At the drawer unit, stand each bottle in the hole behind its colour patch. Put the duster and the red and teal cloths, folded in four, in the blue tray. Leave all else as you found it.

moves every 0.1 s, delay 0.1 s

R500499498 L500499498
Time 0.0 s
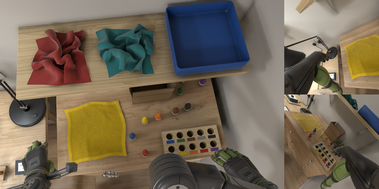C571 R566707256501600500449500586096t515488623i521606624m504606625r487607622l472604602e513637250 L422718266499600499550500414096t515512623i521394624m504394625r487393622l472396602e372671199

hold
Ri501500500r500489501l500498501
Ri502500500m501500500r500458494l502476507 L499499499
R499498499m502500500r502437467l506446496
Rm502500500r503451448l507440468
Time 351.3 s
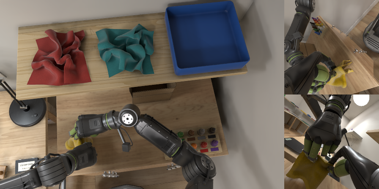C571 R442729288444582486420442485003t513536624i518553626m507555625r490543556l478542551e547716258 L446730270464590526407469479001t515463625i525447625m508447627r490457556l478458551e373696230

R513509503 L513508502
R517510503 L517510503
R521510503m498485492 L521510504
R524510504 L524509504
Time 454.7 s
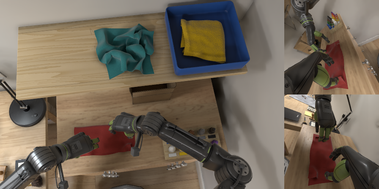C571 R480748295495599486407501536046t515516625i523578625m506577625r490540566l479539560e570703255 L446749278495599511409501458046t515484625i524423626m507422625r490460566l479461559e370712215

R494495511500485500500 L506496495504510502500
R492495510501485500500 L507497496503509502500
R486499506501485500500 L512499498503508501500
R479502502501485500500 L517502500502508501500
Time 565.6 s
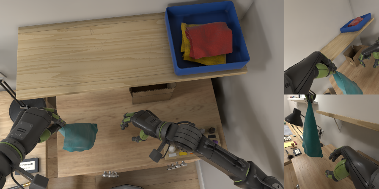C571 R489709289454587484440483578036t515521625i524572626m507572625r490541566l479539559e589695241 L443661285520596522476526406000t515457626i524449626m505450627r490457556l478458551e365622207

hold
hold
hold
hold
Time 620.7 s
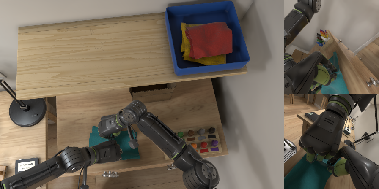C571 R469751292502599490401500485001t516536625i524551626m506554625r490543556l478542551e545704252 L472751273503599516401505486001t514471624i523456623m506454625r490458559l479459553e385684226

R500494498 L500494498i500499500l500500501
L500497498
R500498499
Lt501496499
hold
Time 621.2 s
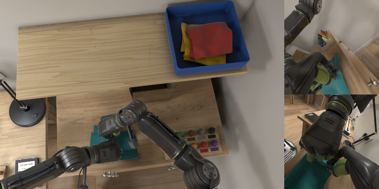C571 R469749292502599490401500485001t516536625i524551626m506554625r490543556l478542551e546703252 L472749273503599516401505486000t514471624i522457623m506454626r490459560l478459554e384683226

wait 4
R499497499 L500496498
R499494498 L500494498
R500491498 L500491498
R500488498 L500488498
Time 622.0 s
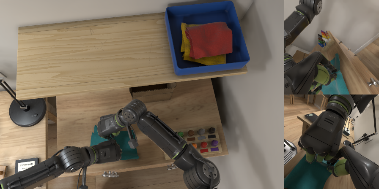C571 R469748292502599490401500485001t516536625i524551626m506554625r490543556l478542551e546703252 L472748273503599516401505486000t514471624i522457623m506454626r490459560l478459554e384682226

R500485497 L501485498
R500482497 L501483497
R500481497 L501481496e499486502
R499480496 L501479496e499485502
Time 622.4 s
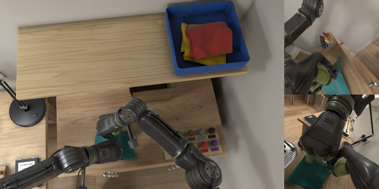C571 R469741291502599490401500485001t516536625i524551626m506554625r490543556l478542551e547701253 L472742272503599516401505485000t514471624i522457623m506454626r490459560l478459554e383680226

R499480496 L502480496
R499480496 L502480496
R500482497 L501481496
R500483497 L501483496
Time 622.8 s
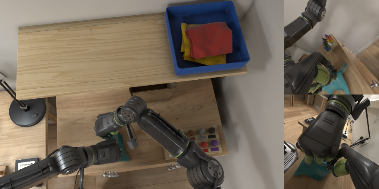C571 R469733290502599490401500485001t516536625i524551626m506554625r490543556l478542551e547698254 L473733271503599516401505485000t514471624i522457623m506454626r490459560l478459554e382674227

R500485497 L501486497
R500488497 L500488497
R499492497 L500491498
R499494498 L500494498
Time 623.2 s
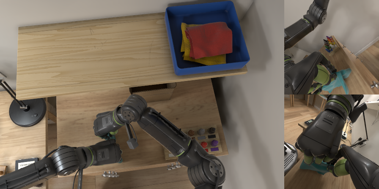C571 R469728289502599490401500485001t516536625i524551626m506554625r490543556l478542551e548696255 L473728271503599516401505485000t514471624i522457623m506454626r490459560l478459554e382671227

hold
hold
L500499499
hold
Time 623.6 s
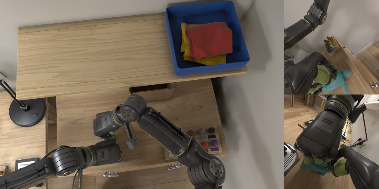C571 R468727289502599490401500485001t516536625i524551626m506554625r490543556l478542551e548696255 L473727271503599516401505485000t514471624i522457623m506454626r490459560l478459554e382670227

hold
hold
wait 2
R498498498500500501500 L497498498
R495496498 L495496498500500501500
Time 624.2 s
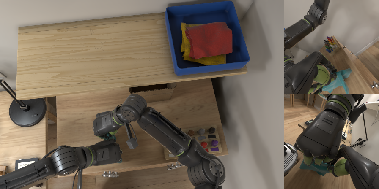C571 R468727289502599490401500485001t516536625i524551626m506554625r490543556l478542551e548696255 L473727271503599516401505485000t514471624i522457623m506454626r490459560l478459554e382670227

R491494497500500503500 L491494497500500502500
R488493497500500504500 L488494496500500503500
R484494496499500505500e492499502 L484494496500500504500
R482494496499500506500 L481493496500500504500
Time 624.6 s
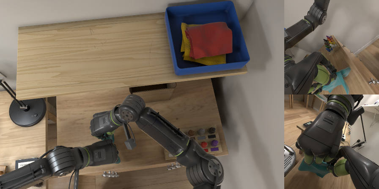C571 R465725288498599489401496485001t516536625i524551626m506554625r490543556l478542551e546696255 L470726270500599516401502485000t514471624i522457623m506454626r490459560l478459554e380669225

R480495496499500507500 L479495496501500504500
R478498496499500507500 L478498495501500505500
R477499496500500507500 L477500496500500505500e490493492
R478500496500500507500 L477500496500500505500
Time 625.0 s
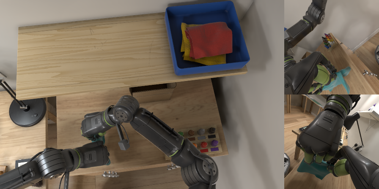C571 R456724287488599487402487485001t516536625i524551626m506554625r490543556l478542551e542697256 L461724268494598517401496485000t514471624i522457623m506454626r490459560l478459554e375666222

R479501496499501507500 L479500496500500505500
R481501496499501506500 L481500496500500505500
R485500497500500505500 L484500497500500504500
R488499497500500504500 L488500497500500503500
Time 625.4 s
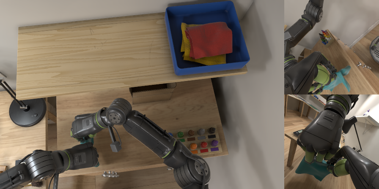C571 R446725286479597486404477486001t516536625i524551626m506554626r490543556l478542551e537701255 L451724267487598517402489485000t514471624i522457623m506454626r490459560l478459554e370664218

R492499498500500503500 L492500498500500502500
R495500498500500502500 L495500498
R500501499 L500500499500500501500
R504502500500500501500 L504501499
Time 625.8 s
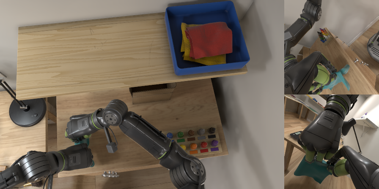C571 R442725285475596486405473486001t516536625i524551626m506554626r490543556l478542551e535702254 L447725267484597517402486485000t514471624i522457623m506454626r490459560l478459554e369663216

R508503500500500502500 L508503500500500501500
R510504500500500502500 L511505501
R513506501500500503500 L513506501501500502500
R516508502499500503500 L515508501
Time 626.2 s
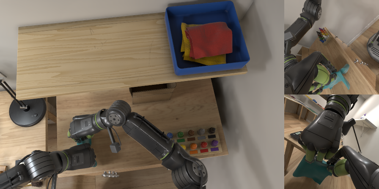C571 R444726286473595486405471486001t516536625i524551626m506554626r490543556l478542551e537704253 L449726267483597517402485486000t514471624i522457623m506454626r490459560l478459554e371664219

R517508502499500503500 L517508502500500502500
R517508502500500503500 L518508502500500502500e519500514
R517507502500500504500 L518508502500500502500
R518508503500500504500 L517507502501500502500
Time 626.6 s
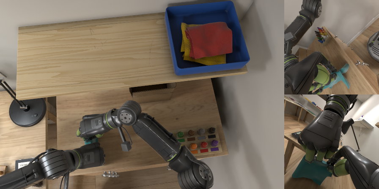C571 R451730287468594485407466486001t516536625i524551626m506554626r490543556l478542551e542707251 L456730268480596517403482486000t514471624i522457623m506454626r490459560l478459554e377664224

R518508503499500503500 L517507502501500502500
R517507503499500503500 L517507503500500502500
R517508503500500503500 L517507503500500502500
R516508504500500503500 L517507503
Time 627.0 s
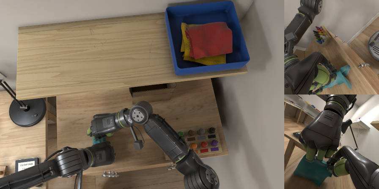C571 R459734289463592484409461487001t516536625i524551626m506554626r490543556l478542551e547710248 L463734270477596517403479486000t514471624i522457623m506454626r490459560l478459554e385665229

R516508504499500503500 L517508503500500502500
R516508504500499503500 L516509503
R516510504500499504500e506501497 L515509503501501502500
R515510504500500504500e505502497 L514509504501500502500
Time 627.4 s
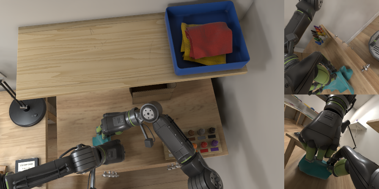C571 R466738291459590484411457487001t516536625i524551626m506554626r490543556l478542551e551712245 L471738272474595517404476486000t514471624i522457623m506454626r490459560l478459554e393668233

R514510504500500503500 L514510503500500502500
R513511503500500503500 L514511503500500502500
R513513503499500503500 L513512503501500502500
R512513503499500503500 L512512502501500502500e517505504
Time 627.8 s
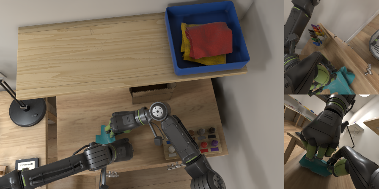C571 R472743293454587484414452487001t516537625i524551626m506554626r490543556l478542551e553714244 L477743274471594517405473486000t514471624i522457623m506454626r490459560l478459554e401670235

R510512502500500503500 L511512502e518506504
R509512501500500503500 L509512501500500501500
R507509502500500502500 L507510501501500501500
R505508501500500501500 L506508500501500501500
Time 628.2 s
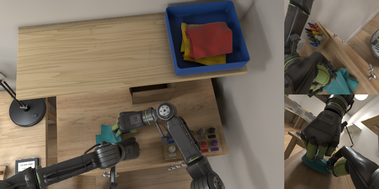C571 R477748295449585483416447487001t516537625i524551626m506554626r490543556l478542551e553715242 L482748276468593518406470486001t514471624i522457623m506454626r490459560l478459554e408673237

R504504500500500501500 L504504500500500501500
R503503499500500501500 L502502499
L500501499
hold
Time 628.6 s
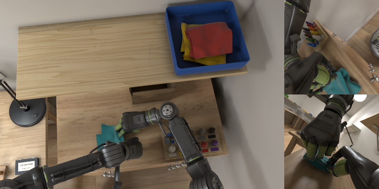C571 R479751295448583483417445487001t516537625i524551626m506554626r490543556l478542551e552716242 L484751277467593518406469486001t514471624i522457623m506454626r490459560l478459554e412675237

hold
hold
R500501499t500509497i499495498m500497498r500500501 L501500499t501497499i501496501m500499499r500500501l501501501
R501502499t500499499i500505500m500505499r500498503l501498503 L502502499t501501499i502488503m501489500r500500502l500500502
R502503499t499488500i501516500m500515500r500498505l501498506 L502503498t501506500i503477503m501478500r500501505l500500502
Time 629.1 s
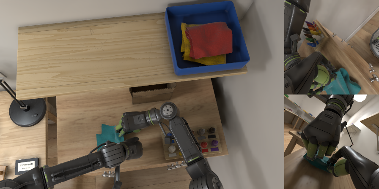C571 R479752295448583483417445488001t516537625i524552626m506554626r490543556l478542551e552716242 L484752277467593518406469486001t514471624i522457623m506454625r490459560l479460555e412675237

R503502499t499484500i500518500m500516500r500498508l501498507 L502503499t500508500i502476502m500475501r500501505l500500502e504508500
R503501499i499513499m500512500 L503501499t500506501i500483500m500485500r500501503l500500502e502509499
R504499499i499507499r500500504l500499503 L504499499i499490499e503510499
R505496499 L505496500l500500501e504508499
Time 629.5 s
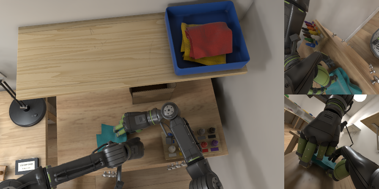C571 R481753295448583483417445487031t515523624i524569626m506571625r490540564l479539558e552716242 L485753277467593518406469486032t515477624i524433626m506429626r490460566l478460557e413678237

R505493500r500500501 L505493499e503505499
R506488500 L505487499e502505499
R506482499 L504483499l501501501e501505499
R504475499 L502477497e499506499
